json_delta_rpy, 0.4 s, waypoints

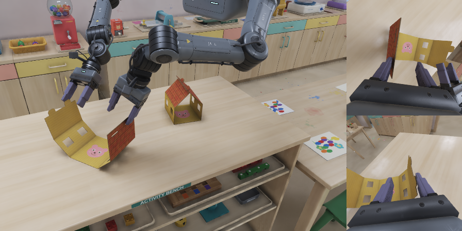R 712 -18 935, 76 33 -57, 36 -93 -5, 60. L 644 175 949, 31 -30 -90, 33 -85 40, 64. Base. Camera 1028 816 1419, -58 -61 -54, -73 68 3

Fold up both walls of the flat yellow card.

{"right": {"position": {"x": -10.3, "y": 25.9, "z": 9.8}, "rotation": {"roll": 1.7, "pitch": 0.9, "yaw": -0.1}}, "left": {"position": {"x": 8.7, "y": -21.1, "z": 12.3}, "rotation": {"roll": -16.7, "pitch": 0.3, "yaw": -4.8}}, "base": {"forward": -0.1, "left": 0.0, "turn_left": 0.0}}
